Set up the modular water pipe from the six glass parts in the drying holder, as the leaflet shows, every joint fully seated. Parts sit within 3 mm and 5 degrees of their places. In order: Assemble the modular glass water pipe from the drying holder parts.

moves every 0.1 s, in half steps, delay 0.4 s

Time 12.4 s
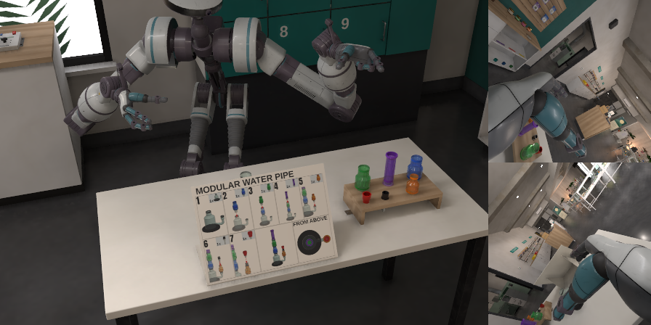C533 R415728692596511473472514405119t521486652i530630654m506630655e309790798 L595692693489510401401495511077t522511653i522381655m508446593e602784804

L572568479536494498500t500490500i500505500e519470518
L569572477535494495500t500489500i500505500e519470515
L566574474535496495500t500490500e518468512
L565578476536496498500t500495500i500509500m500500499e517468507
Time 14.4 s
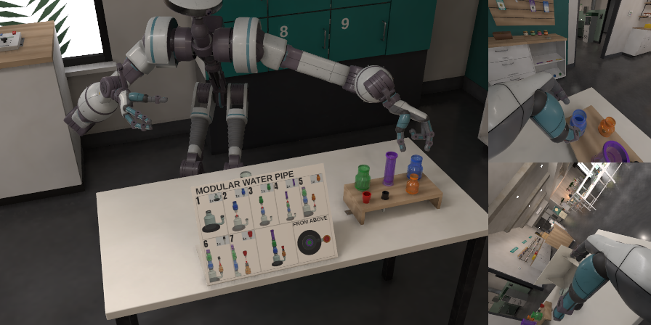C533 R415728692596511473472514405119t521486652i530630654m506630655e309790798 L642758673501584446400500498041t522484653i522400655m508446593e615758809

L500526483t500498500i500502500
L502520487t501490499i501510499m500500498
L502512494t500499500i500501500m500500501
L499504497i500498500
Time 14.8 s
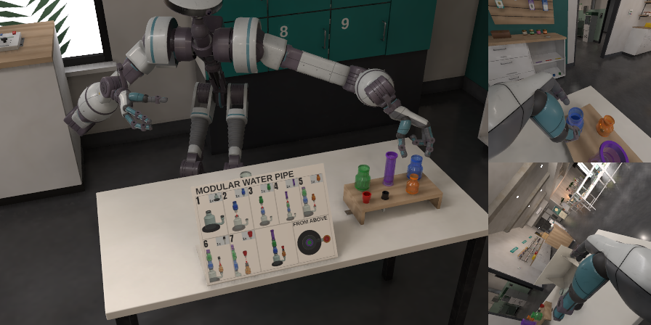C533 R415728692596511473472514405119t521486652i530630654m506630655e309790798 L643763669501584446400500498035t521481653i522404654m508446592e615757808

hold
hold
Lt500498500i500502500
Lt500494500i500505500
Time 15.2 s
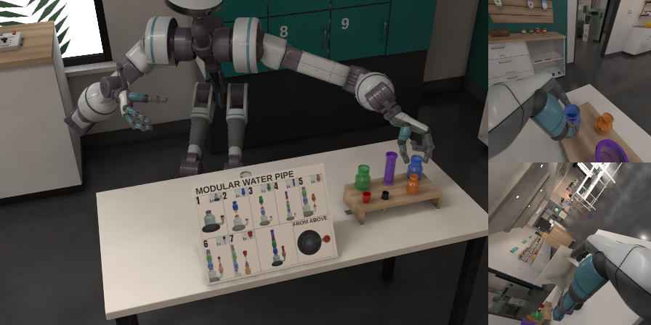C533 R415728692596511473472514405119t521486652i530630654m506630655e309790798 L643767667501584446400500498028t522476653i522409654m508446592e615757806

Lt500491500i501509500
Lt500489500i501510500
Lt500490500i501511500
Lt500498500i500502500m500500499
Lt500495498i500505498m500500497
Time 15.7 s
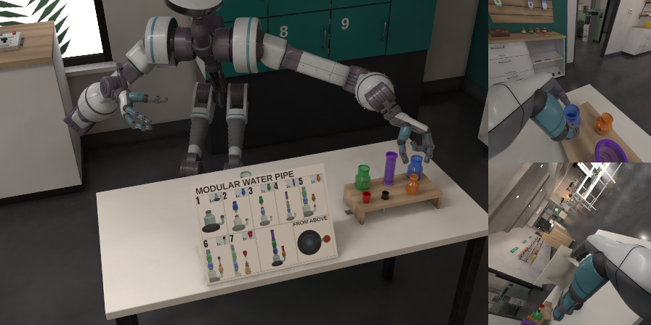C533 R415728692596511473472514405119t521486652i530630654m506630655e309790798 L643767667501584446400500498029t521476653i522407654m508446593e615757806

Lt501489497i501510497m500501496
Lm500500496
Lt501487497i502512498m500500496
Lm500500496
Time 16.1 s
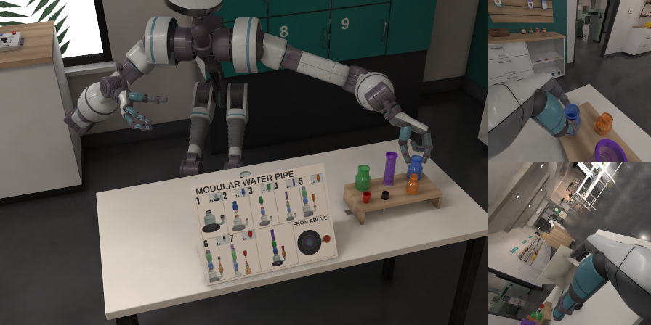C533 R415728692596511473472514405119t521486652i530630654m506630655e309790798 L643767667501584446400500498019t521470654i523415655m509446592e615757806

Lm500500496
Lm500500496
L500498500m500500496
L500488500e504486501
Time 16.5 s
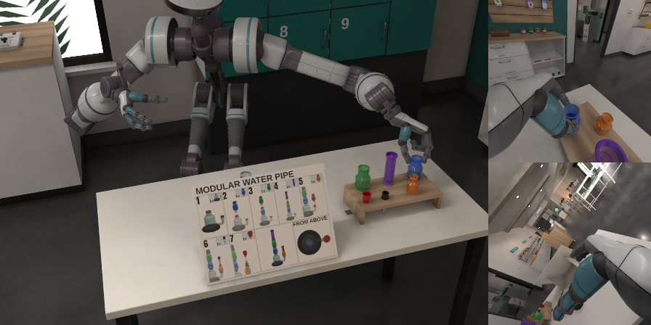C533 R415728692596511473472514405119t521486652i530630654m506630655e309790798 L643767667501584446400500498017t521468653i523416654m509446587e615757806

L500474500m500500497
L500456500
L499444502m500499498
L499426502
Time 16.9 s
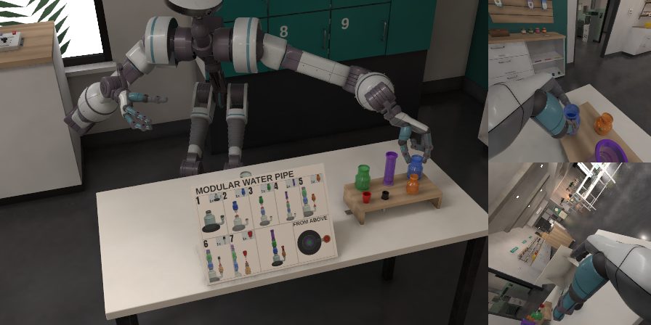C533 R415728692596511473472514405119t521486652i530630654m506630655e309790798 L643767667501584446400500498017t521468653i523415654m509446582e615756806

L500408500
L500394500
L496388499e514412490
L479394498501506498500
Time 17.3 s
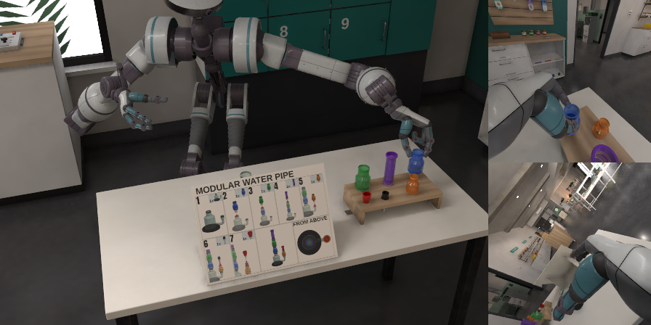C533 R415728692596511473472514405119t521486652i530630654m506630655e309790798 L643757667501584446400500498017t521468653i523415654m509445580e616750805

L456404497500512500500
L431426494500514500500
L411448493500516500500
L396466490500516500500
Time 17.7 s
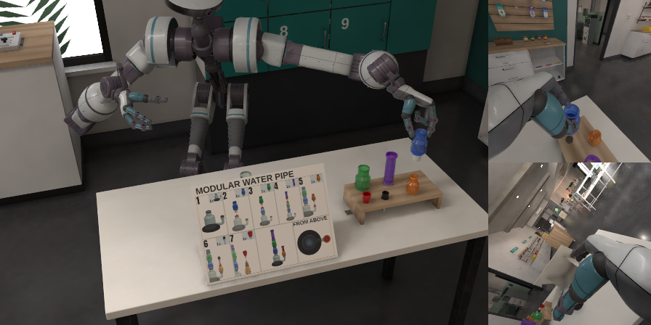C533 R415728692596511473472514405119t521486652i530630654m506630655e309790798 L642735667501584446400500498017t521468653i523415654m509445579e619733802

L391476489500516500500t503488498m500499499
L390484491501516503500
L390488491501516503500
L390494491501516503500
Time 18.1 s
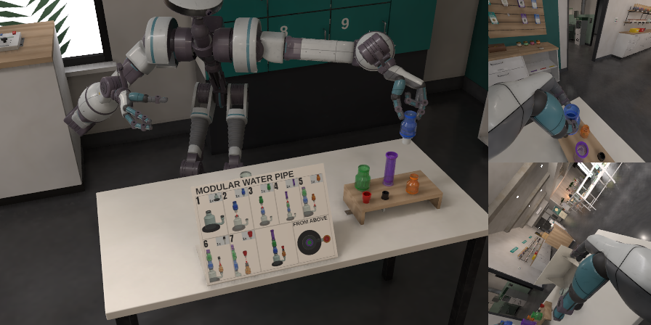C533 R415728692596511473472514405119t521486652i530630654m506630655e309790798 L626720665496584446400501509017t521468653i523415654m509445579e619719802

L389496490499514502500
L390500488499514502500
L390502488502516501500
L389506490502516501500
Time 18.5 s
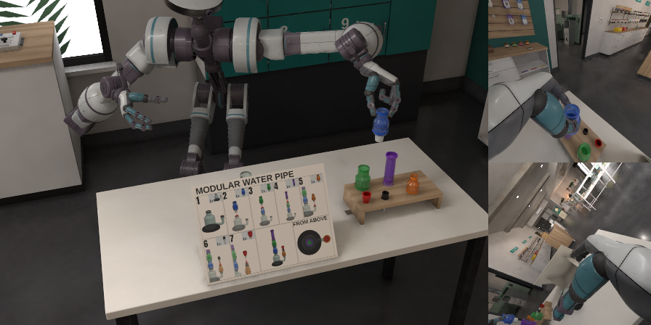C533 R415728692596511473472514405119t521486652i530630654m506630655e309790798 L602717663490584447402501520018t522468653i523415655m509444578e618702801

L389506490499514502500
L390508488499514502500
L390510488501514503500
L389514490501516503500
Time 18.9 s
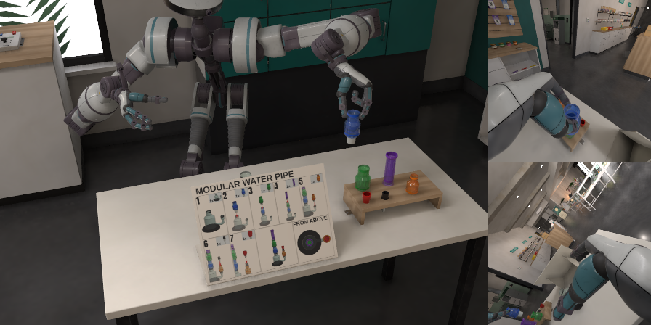C533 R415728692596511473472514405119t521486652i530630654m506630655e309790798 L577718660485585449405501530018t522468653i523415655m509444578e613685797

L390514488499516502500
L391516489499514502500
L391518489499514502500
L390522488499516502500
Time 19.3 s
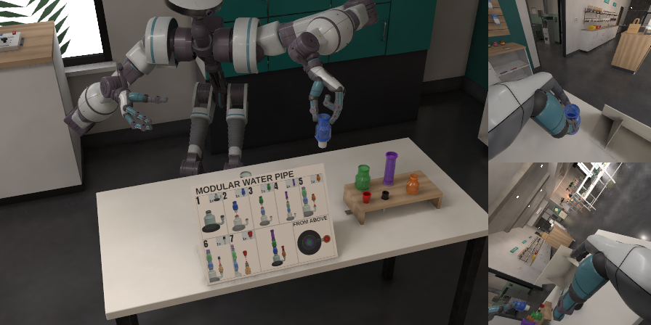C533 R415728692596511473472514405119t521486652i530630654m506630655e309790798 L553720658480585451408500539018t522468653i523415655m509444578e605672788

L391524489499516502500
L392526487499516502500
L395530487499516502500
L403538490502516501500
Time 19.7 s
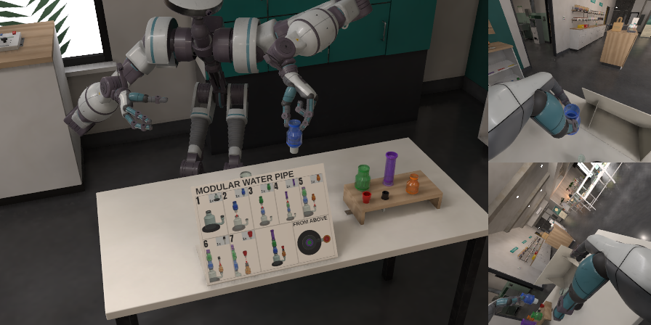C533 R415728692596511473472514405119t521486652i530630654m506630655e309790798 L529724656474585453413501549018t522468653i523415655m509444578e594662777

L415540490501516503500
L441538494499514502500
L468532498499510502500
L488518499499506502500
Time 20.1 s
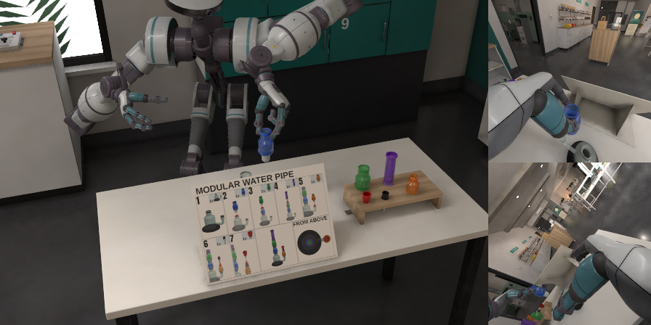C533 R415728692596511473472514405119t521486652i530630654m506630655e309790798 L506731653469584456419501558018t522468653i523415655m509444578e582656765

L498506499
hold
hold
L498502503497500501500
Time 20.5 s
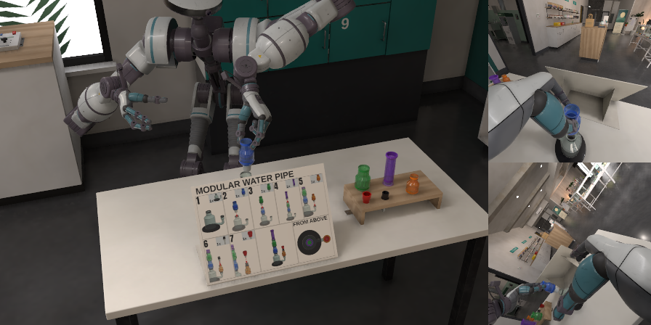C533 R415728692596511473472514405119t521486652i530630654m506630655e309790798 L495739652465585459424500565018t522468653i523415655m509444578e578657759

L497506505
L498510503497500501500
L500510500t500488497i501513497
L500512500499500502500
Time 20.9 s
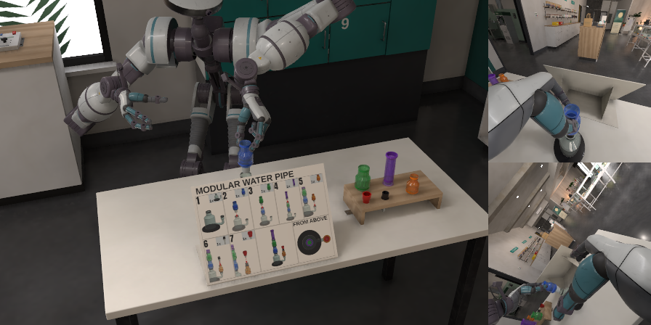C533 R415728692596511473472514405119t521486652i530630654m506630655e309790798 L495739652465584459424500565018t522468653i523415655m509444578e578657759

L500514500
L500518500
L500520500
L499522502
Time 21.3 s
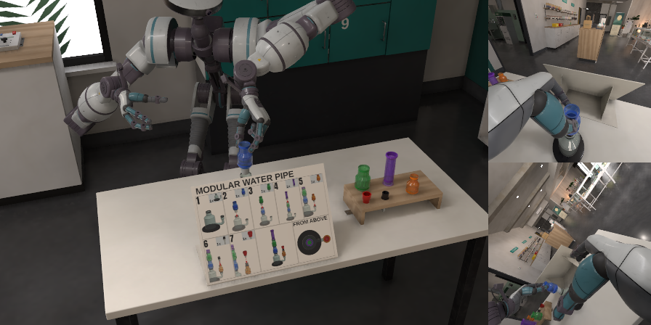C533 R415728692596511473472514405119t521486652i530630654m506630655e309790798 L494741652465583457424501565018t522468653i523415654m509444578e579658758

L499522502
L500520500
L500516500
L500510500
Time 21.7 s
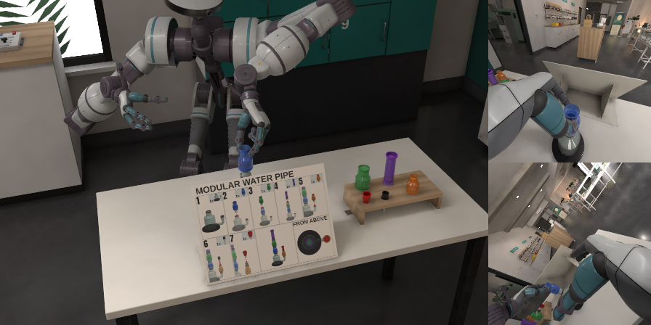C533 R415728692596511473472514405119t521486652i530630654m506630655e309790798 L494745652464583457424501565018t521468653i523416654m509444578e579660757

hold
hold
L500502500
Lt501491498i501510498
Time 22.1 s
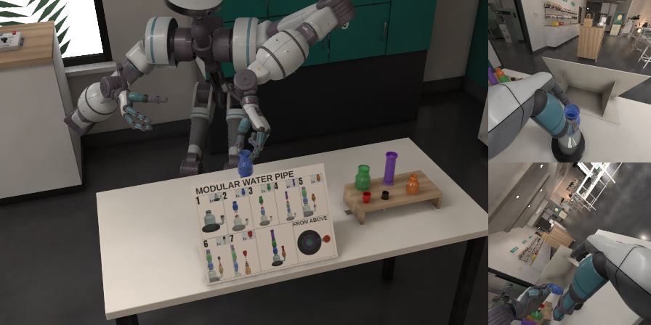C533 R415728692596511473472514405119t521486652i530630654m506630655e309790798 L494749652464583457424501565018t521468653i523416654m509444578e579661755

Lt500497499i500503499
L500500500t500501500i500499500
hold
Lt500501500i500499500
Lt500501500
Lt500503500i499497500
Lt500508500i499493500m500501504
Lt500510500i499490500m500502508
L500498500t500511500i499489500m500502509
Li500493500m500501509
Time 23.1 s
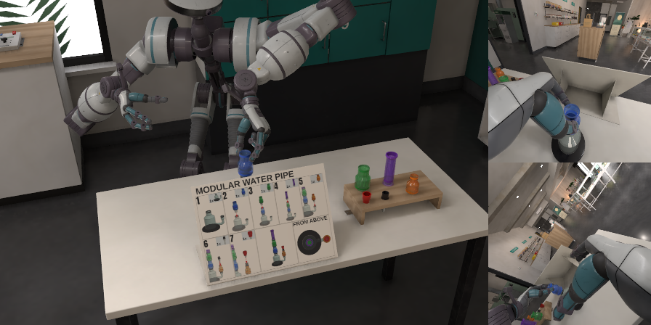C533 R415728692596511473472514405119t521486652i530630654m506630655e309790798 L494749652464583457424501565022t521470653i522413654m509444578e579661755

Li500497500m500500506
Lm500499504
L500498500m500499502
L505486506
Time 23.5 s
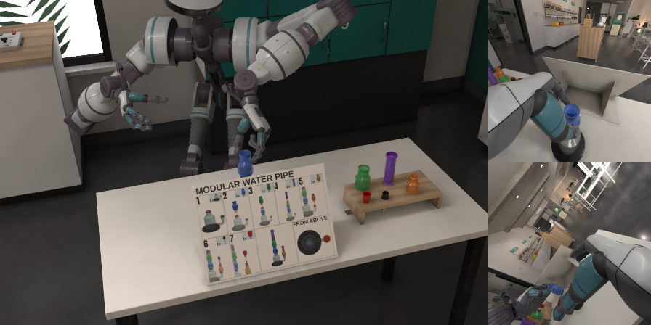C533 R415728692596511473472514405119t521486652i530630654m506630655e309790798 L494749652464583457424501565038t521482653i521401655m509446588e579661755

L514472515500498500500m500500501
L531464519500490500500
L550466519501480498500
L572476515501474498500
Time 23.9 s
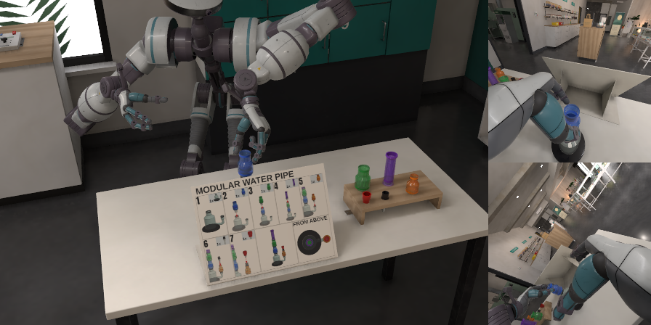C533 R415728692596511473472514405119t521486652i530630654m506630655e309790798 L495748653464583457424501565040t521483653i521400655m509445592e579661756

L591488511503470499500
L603498509503468499500
L603502509503470499500
L603506509501470498500
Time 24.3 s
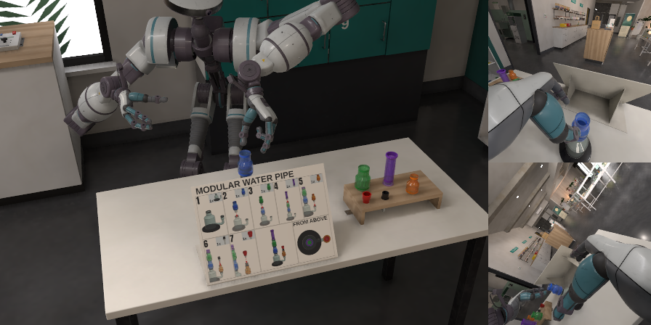C533 R415728692596511473472514405119t521486652i530630654m506630655e309790798 L503741656469583454418501558040t521484653i521400655m509446593e582659761

L602508506501470498500
L603510505501470498500
L604514503503470499500
L604516503503472499500
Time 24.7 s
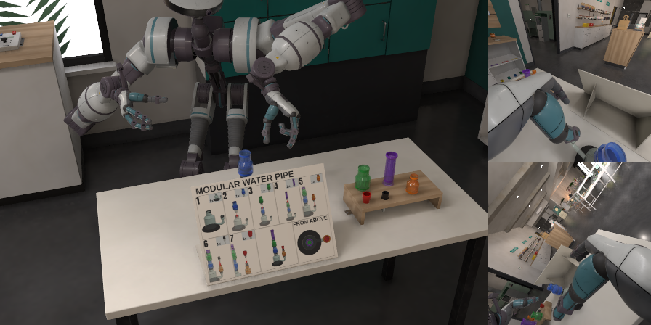C533 R415728692596511473472514405119t521486652i530630654m506630655e309790798 L527741659480584449407500536040t521483653i521400655m509446593e592664771

L603518502501472498500
L601522504501470498500
L601522501501470498500
L601526501502470497500
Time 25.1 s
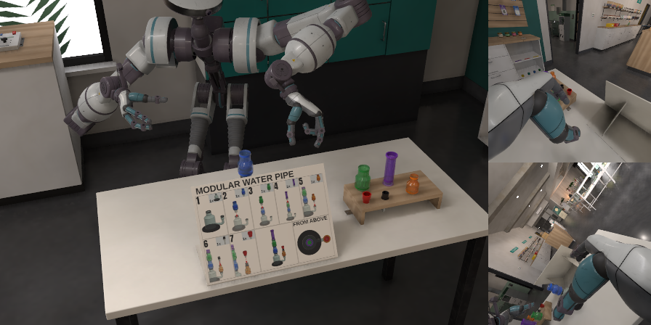C533 R415728692596511473472514405119t521486652i530630654m506630655e308790798 L547743659489584447402499518040t521483653i521400655m509446593e597668776

L600530498502470497500
L594536496501468498500
L587538494501470498500
L563538492501474498500
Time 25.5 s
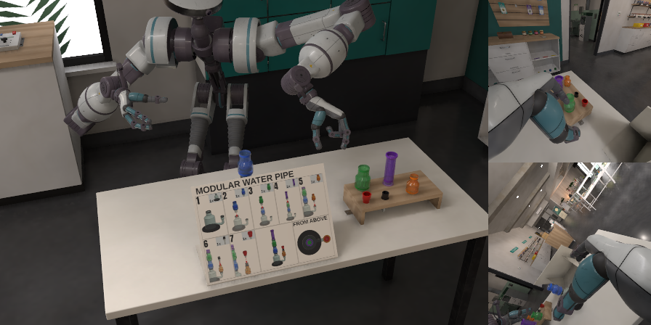C533 R415728692596511473472514405119t521486652i530630654m506630655e309790798 L572748660502585447400499495040t521483653i521400655m509446593e603676780

L539534493501480498500
L516520494501488498500
hold
hold
